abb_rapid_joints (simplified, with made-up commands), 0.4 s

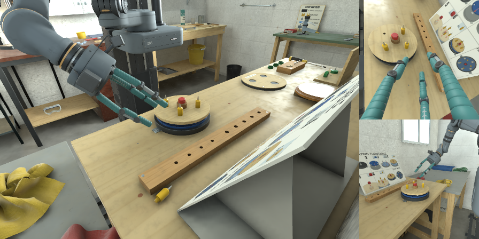R joints 71 -27 55 88 33 75 -44, 528 -254 967, 39 64 -67, 69 28 67, 62. Torso joints 818. Base. Camera 911 -472 1213, -66 52 -54, 63 77 -3
MoveAbsJ [70.7,-26.6,55.1,88.5,32.7,75.4,-44.4], v10, fine, tool0;
g_MoveTo 61.8;
Set_torso [818.0];
Set_base [0.0,0.0,0.0];

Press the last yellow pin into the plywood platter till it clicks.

MoveAbsJ [51.9,-13.7,58.0,73.2,11.8,65.4,-60.9], v300, fine, tool0;
Set_torso [818.9];
Set_base [-0.1,0.1,0.0];
